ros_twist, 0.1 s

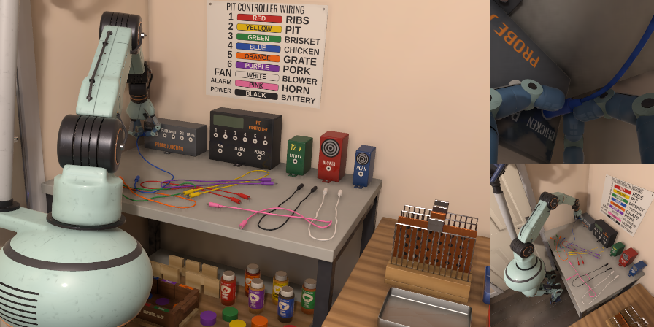R 600 324 54, 32 14 -94, -40 92 1, 7, tips 0 -16 133, 4 8 131, -8 6 131. Base. Camera -883 -749 529, 87 39 -30, 42 -91 4

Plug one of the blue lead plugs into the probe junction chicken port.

twist: {linear: {x: -0.025, y: -0.005, z: 0.001}, angular: {x: 0.00, y: 0.00, z: 0.00}}
gripper: {position: 0.021}
thumb: {thumb_x: 0.000, thumb_y: -0.040, thumb_z: 0.020}
index: {index_x: 0.060, index_y: 0.042, index_z: 0.020}
middle: {middle_x: -0.061, middle_y: 0.040, middle_z: 0.021}
cmd_vel: {linear: {x: 0.000, y: 0.000}, angular: {z: 0.00}}
